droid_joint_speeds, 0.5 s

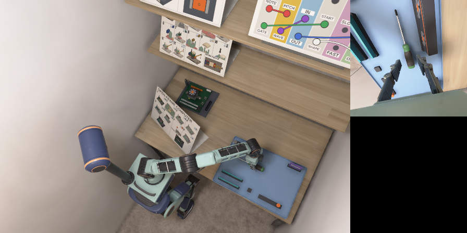R joints 70 48 31 69 -30 65 -127, 396 -523 83, 0 -12 -99, 100 1 0, 52. Torso joints 261. Base. Camera -65 -619 1800, 26 37 -89, 52 -83 -19

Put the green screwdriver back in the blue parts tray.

[-0.01, 0.32, 0.06, -0.48, 0.16, 0.42, -0.23, 0.62, 0.000, 0.000, 0.000, 0.000]
